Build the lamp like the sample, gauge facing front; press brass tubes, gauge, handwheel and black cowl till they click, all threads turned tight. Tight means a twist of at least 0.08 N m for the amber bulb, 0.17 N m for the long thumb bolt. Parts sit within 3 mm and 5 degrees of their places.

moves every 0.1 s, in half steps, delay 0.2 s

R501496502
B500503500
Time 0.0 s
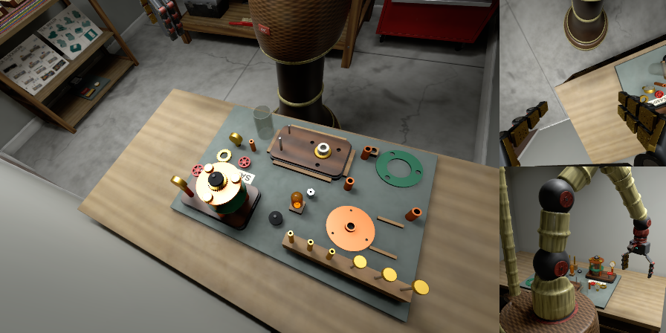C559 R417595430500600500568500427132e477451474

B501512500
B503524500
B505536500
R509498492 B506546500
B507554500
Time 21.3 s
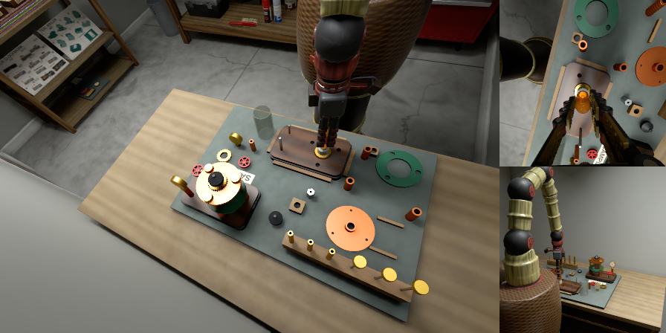C559 R526636346500600499481499402028e539469383

R500496503500608500500
R500496503502608499500
R500496503502608499500
R500496503500600500500
R500496503500564500500
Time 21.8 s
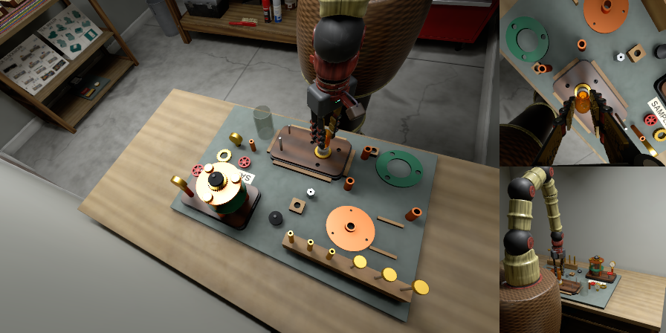C559 R526636346500600499407500463028e538469382

hold
R500496503500504500500
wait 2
R500496503500500500510
R500496503500500500508
hold
R501496504500494500500
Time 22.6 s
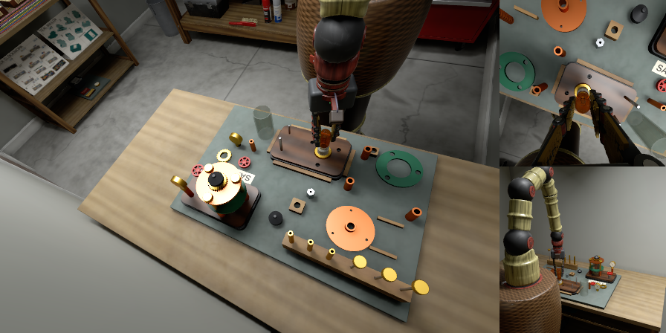C559 R526636345500600499400500501028e538469382

R501496504500456500500
R500498503500414500500
R500498503500396500500
R500496503500392500500
R500496503500392500500
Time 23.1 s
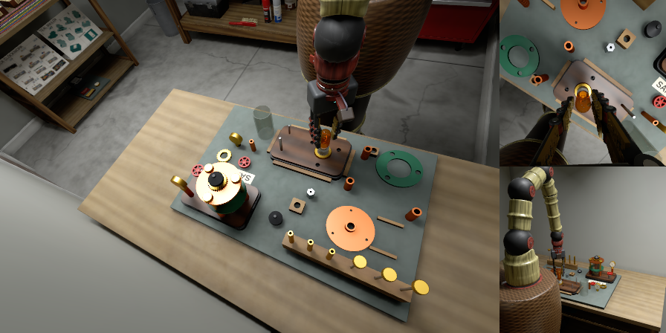C559 R526636346500600499405500469036e538469382

R500496503499392498500
R501498504499392498500
R500496503498392501500
R500496503498392501500
R501496504500392500500
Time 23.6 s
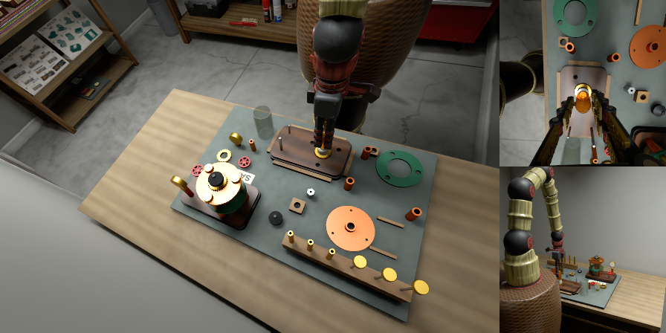C559 R526636346501600499474500403036e538470382

R501498504500392500500
R500498503500392500500
R498498501498392501500
R498496501498392501500
R500496503500392500500
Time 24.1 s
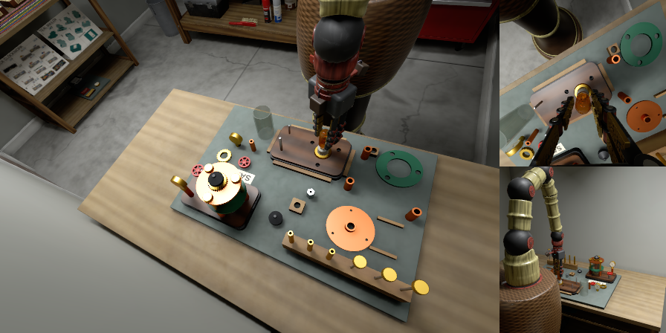C559 R527636346501600500568499426036e538470383

R500496503500392500500
R500496503498392501500
R500496503498392501500
R500496503500392500500
R498496501500394500500
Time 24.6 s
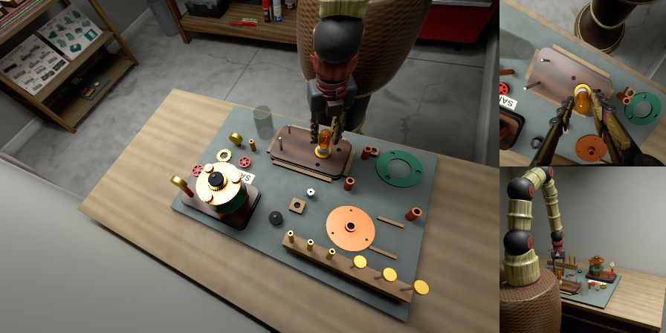C559 R526636346500600499599500517036e539470383

R498498501500394500500
R500498503500392500500
R501496504498392501500
R503496503497392500500
R503496503500392500500
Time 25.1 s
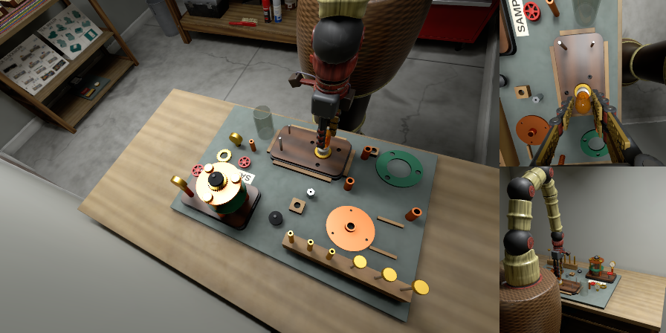C559 R526636346500600500539500592036e538470383

R500498503500392500500
R500498503500392500500
R500498503498400501500
R500496503498436501500
R501496504
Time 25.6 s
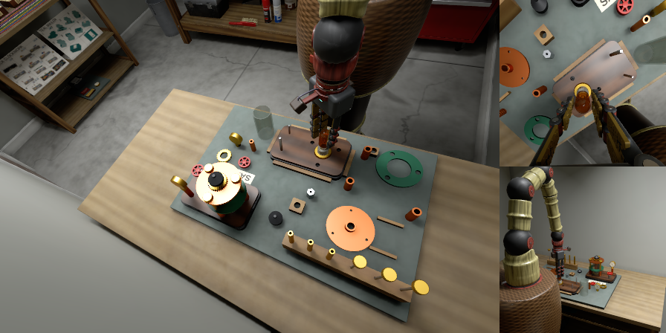C559 R526636346500600500444500583036e539470383

hold
hold
R500496503500500500488
hold
R500496503499502498500
R500498503499510498500
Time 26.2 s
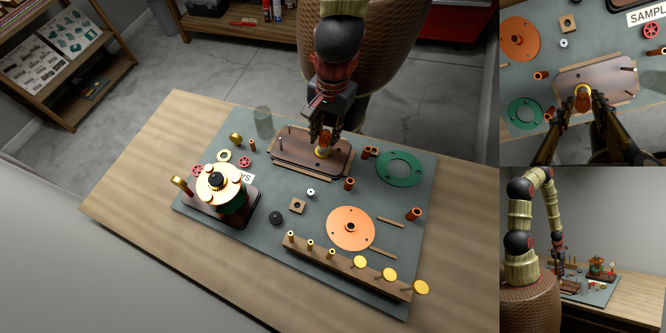C559 R526636346500600499423500563036e539470384

R500498503500544500500
R500498503500582500500
R500498503500602500500
R500498503502608499500
R500498503502608499500
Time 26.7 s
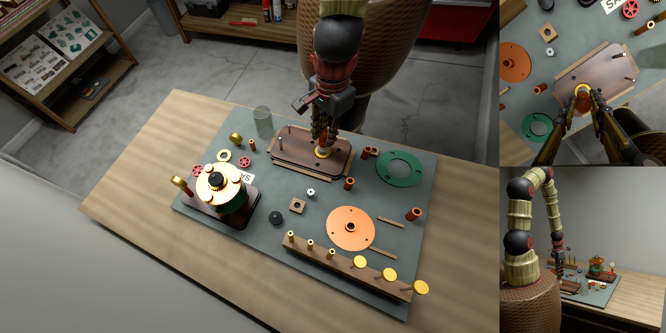C559 R526636345500600499455501589028e539470384

R501498504502608499500
R501498504500608500500
R501498504502608499500
R501498504502608499500
R501498504502608499500
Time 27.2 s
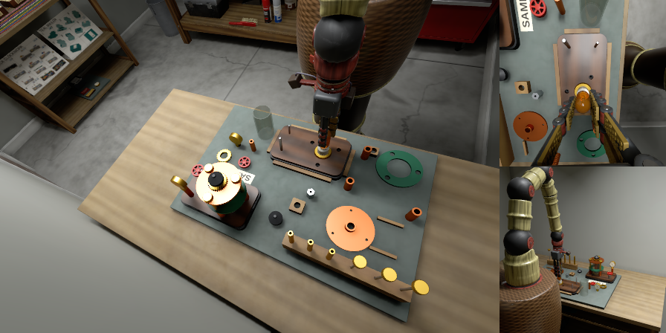C559 R526636346500600499551501586028e539470383

R501498504502608499500
R501498504500608497500
R501498504500608497500
R501498504502608499500
R501498504502608499500
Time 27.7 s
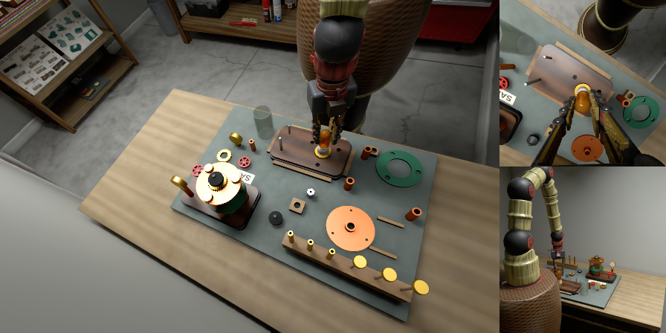C559 R526636346500600499600500504028e539470383

R501498504499608498500
R501498504499608498500
R501498504502608499500
R501498504500608497500
R501498504499608498500
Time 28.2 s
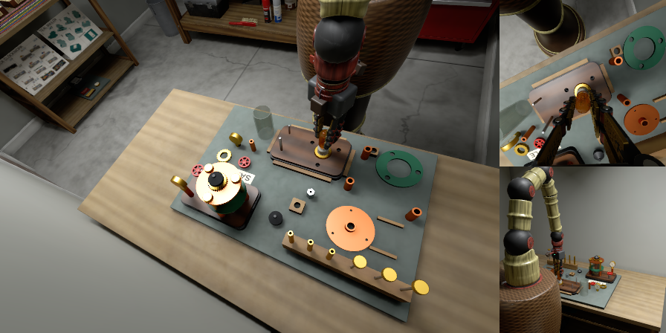C559 R526637346500600499557499418028e539470383

R501498504500608500500
R501498504500608500500
R500498503500608500500
R500498503502608499500
R500498503502608499500
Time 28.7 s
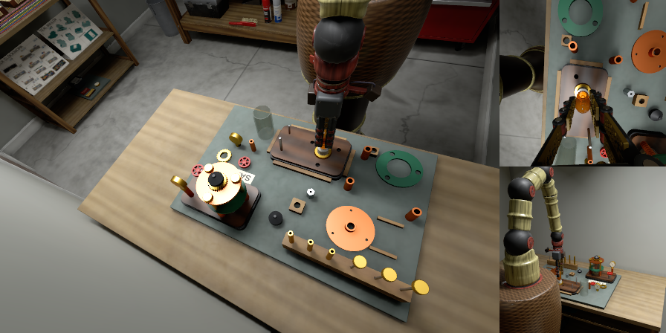C559 R526637346500600499462499408028e538470382

R500498503500608500500
R500498503502608499500
R500498503502602499500
R500498503500564500500
hold
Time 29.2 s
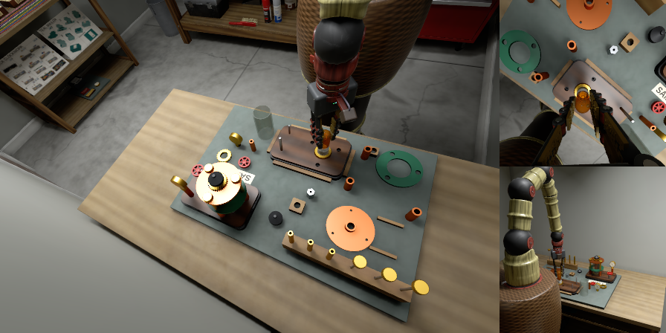C559 R526637345500600499402500482028e538470382

R500498503500504500500
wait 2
R500498503500500500510
R500498503500500500508
hold
R501498504500494500500
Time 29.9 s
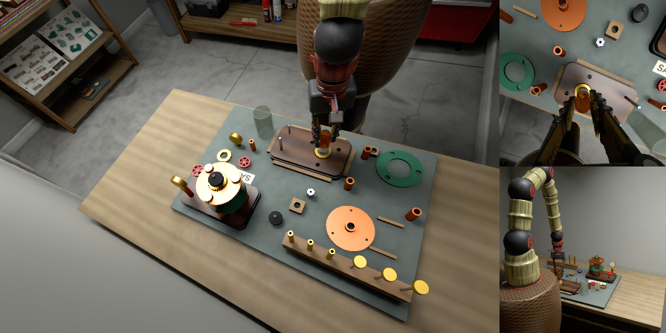C559 R526637345500600500400500501028e538470382

R500496503500456500500
R500496503499416498500
R500496503499398498500
R501496504498394501500
R501496502498394501500
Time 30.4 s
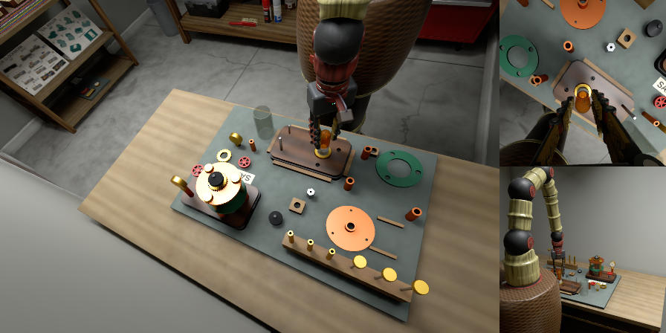C559 R526637346501600500405500470036e538470382

R501498504500394500500
R500498503500394500500
R500498503500396500500
R500496503498396501500
R500496503498394501500
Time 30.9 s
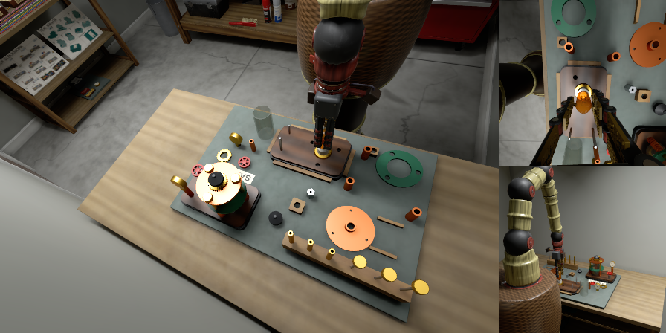C559 R527637346500600500472500404036e538470382

R500496503500394500500
R500496503500394500500
R500498503500394500500
R498498504500396500500
R500496503500396500500
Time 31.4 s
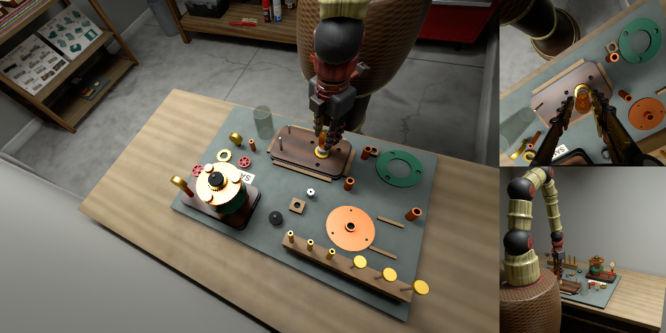C559 R527637346500600500564499423036e538470382

R500496503497394500500
R500496503497394500500
R500496503498402501500
R498496501500438500500
R500498503500478500500
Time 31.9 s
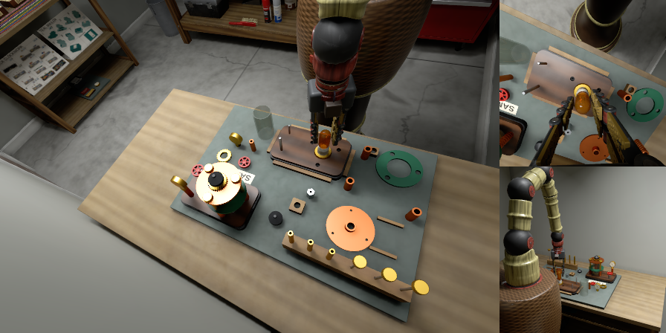C559 R526637346501600499600499510036e538470383

hold
R501496504500500500500
hold
hold
R500498503500500500488
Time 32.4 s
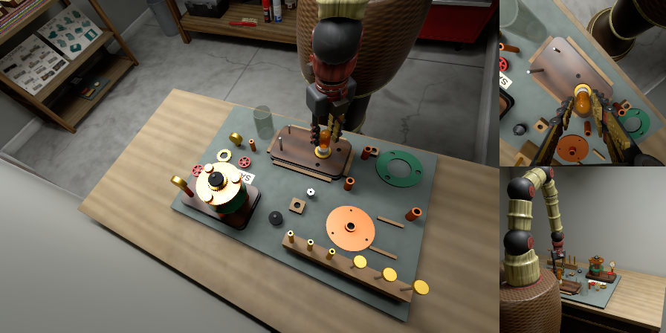C559 R526637346501600499593500536036e538470383

hold
hold
hold
hold
hold
hold
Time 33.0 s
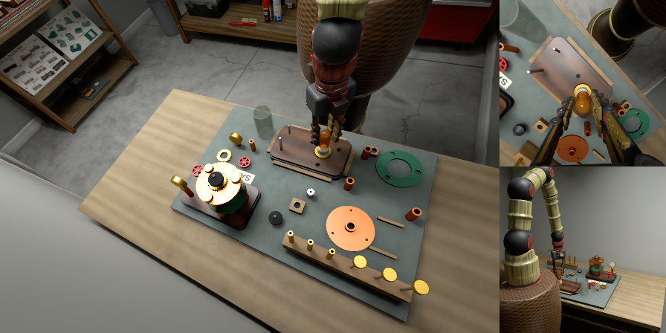C559 R526637346501600500593499537033e538470383

hold
R500496503498508501500
R500496503500544500500
R500496503500584500500
R503496503500604500500
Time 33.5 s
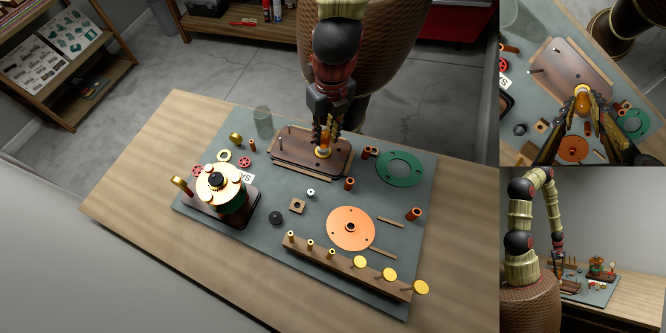C559 R526637346501600499594500535028e538470383

R501496502500606500500
R500496503500606500500
R500496503500608500500
R500496503500608500500
R500496503502608499500
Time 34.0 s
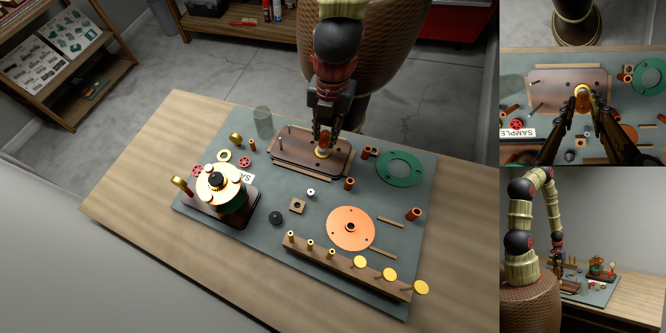C559 R526637346500600499591499458028e538470383

R500496503502608499500
R500496503500606500500
R500496503500606500500
R500496503500608500500
R500496503502608499500
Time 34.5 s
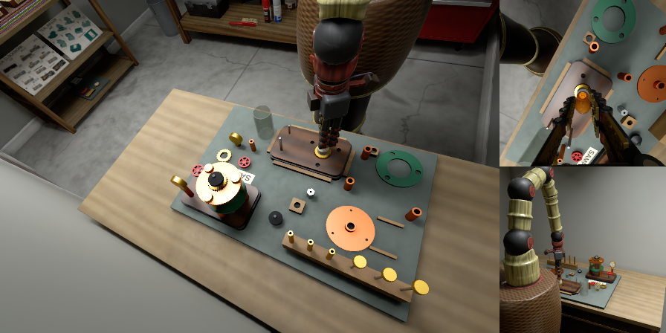C559 R527637346501600499504499400028e538470382

R500496503502606499500
R498496504502608499500
R498496504502600499500
R499496506502564499500
R501496504500524500500
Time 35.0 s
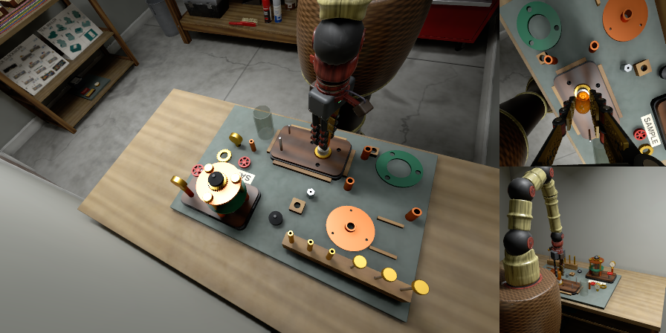C559 R527637345500600499419500442028e538470382

hold
hold
hold
hold
R500496503500524500500
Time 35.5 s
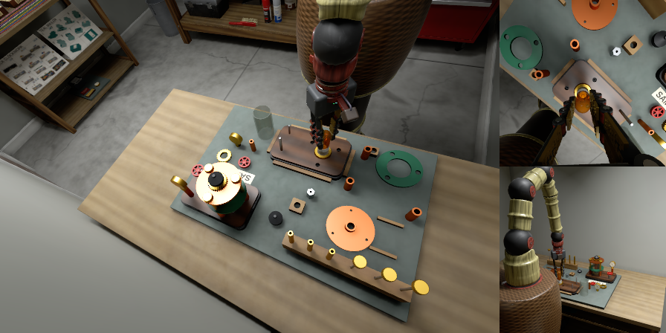C559 R526637346501600499406500467028e538470382

R500496503500542500500
R500496503500532500500
R500496503500514500500
hold
hold
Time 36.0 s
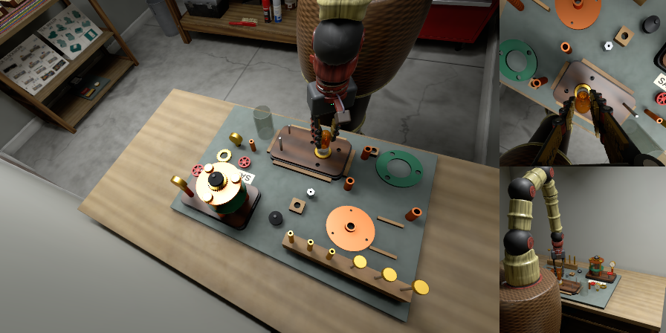C559 R526637345500600499401500485029e538470382

R501496504500502500511
hold
hold
hold
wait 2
R498492501
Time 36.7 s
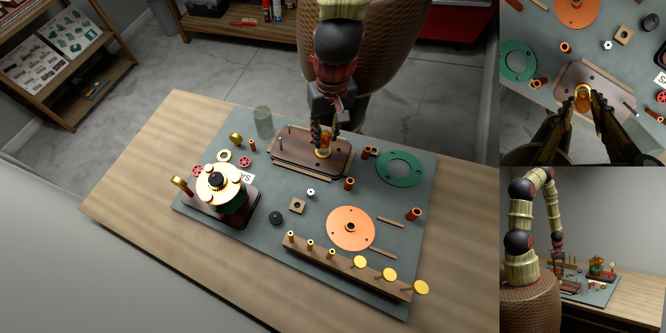C559 R527637346500600499401500486036e538470382

R498468501
R498440501
R497414497
R494404487
R480414457
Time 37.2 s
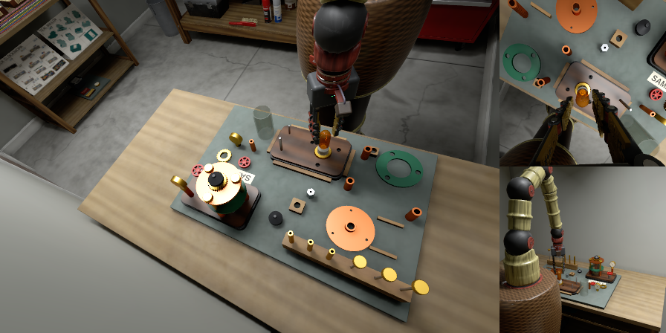C559 R526629345500600499401500487039e539466385

R468440430502498499500
R460468408
R457490401501498502500
R457496401
R459496404498498501500
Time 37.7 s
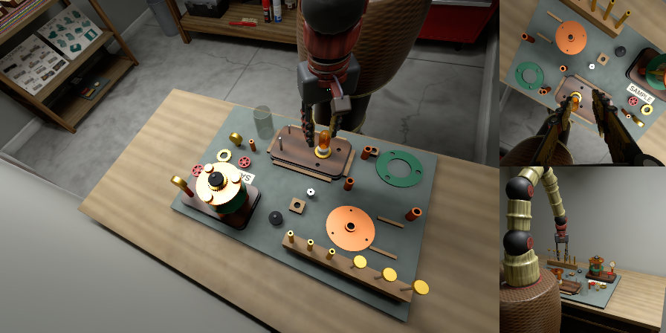C559 R519613329501600500401501486039e540459389

R459494407
R459496407497498500500
R459498404
R459502404498498501500
R461510413
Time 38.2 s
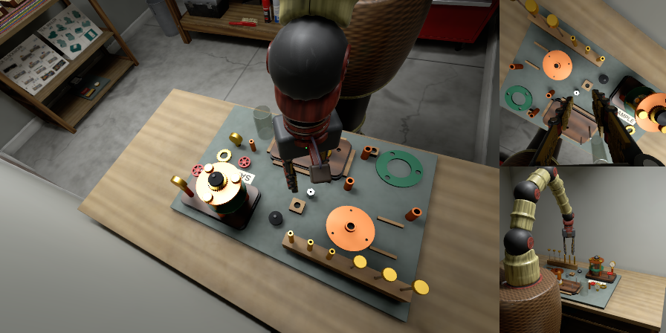C559 R508613302501600500401501484039e534470375

R467522426498498501500
R478536451
R488544473
R496538493
R500524503
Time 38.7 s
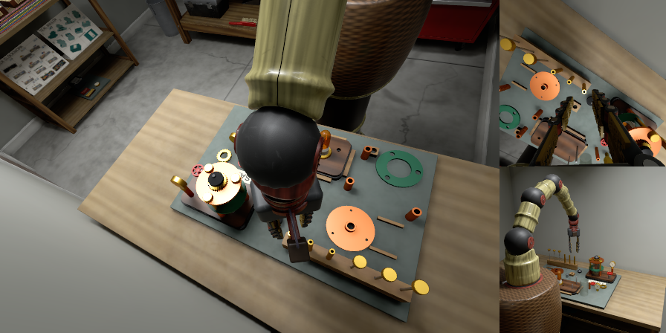C559 R499620282500600501401501483039e529486362

R501510504
hold
hold
hold
R500496503500500500487
hold
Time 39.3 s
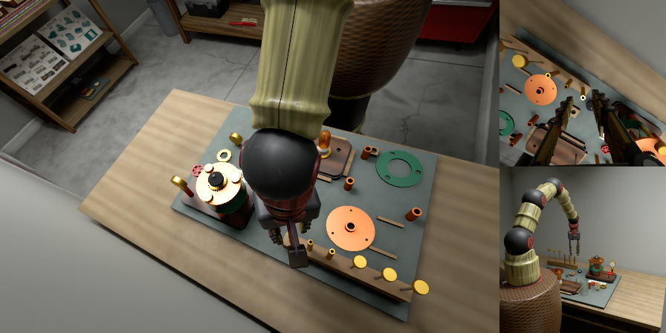C559 R499625281500600500401500483039e528491360

hold
hold
hold
hold
hold
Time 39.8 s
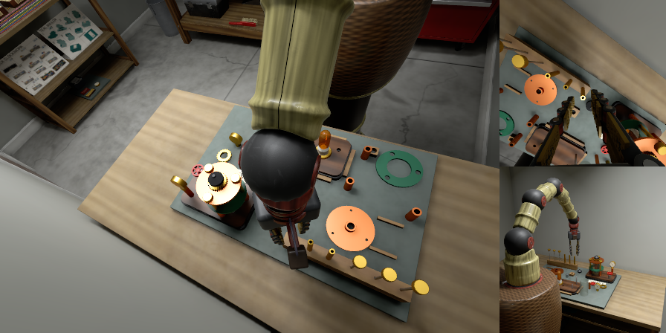C559 R499625281500600500401500483032e528491360

hold
R500502503
R500514503
R500526503
R501530504
R501526504
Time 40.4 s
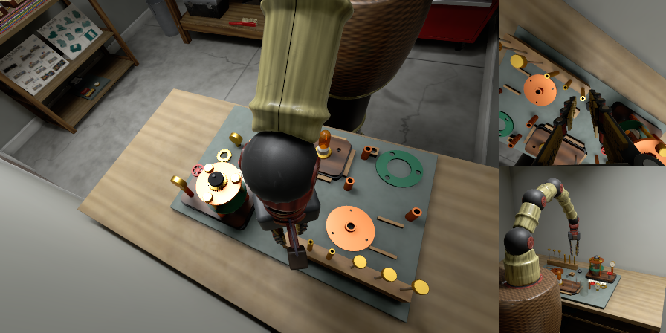C559 R499627281500600500401500483027e528492359

R500516503
R501508504
R501502504
hold
hold
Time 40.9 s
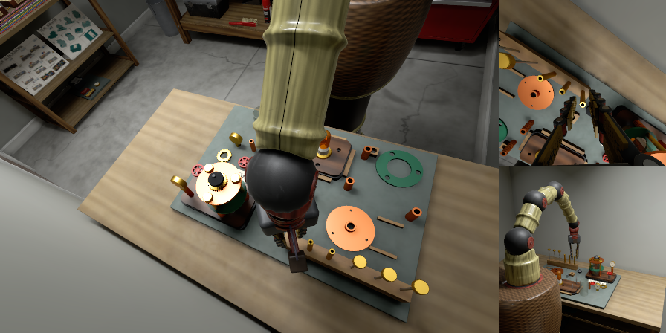C559 R499633281500600500401500483026e527496357

R500496503498500501473
hold
hold
hold
hold
